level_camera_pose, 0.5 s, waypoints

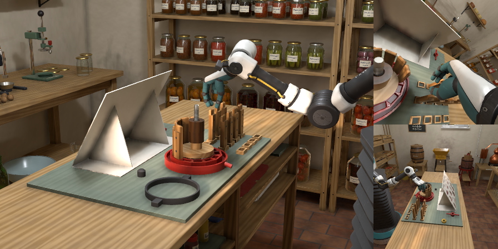R 94 449 1732, -2 100 8, -73 -7 68, 16, tips 15 31 125, 24 62 126, 6 62 126, -10 40 66, -22 39 59. Base. Camera 639, 0 29 96, 100 0 0
R523612683498600508427493568016t500500500i500500500m500500500r500500500l500500500 B500500500

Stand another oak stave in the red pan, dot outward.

R523618708508598516410500544016m500501499
